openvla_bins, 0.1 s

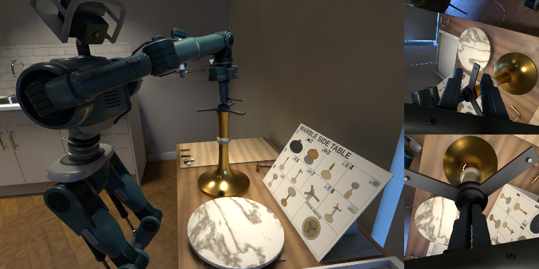R 86 -137 860, 6 94 33, 76 -25 59, 5. L -82 -258 915, 10 90 -42, -3 42 91, 26. Base. Camera 559, -4 -94 -35

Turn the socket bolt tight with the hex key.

127 128 127 129 155 138 0 128 128 128 128 128 128 60 128 128 128
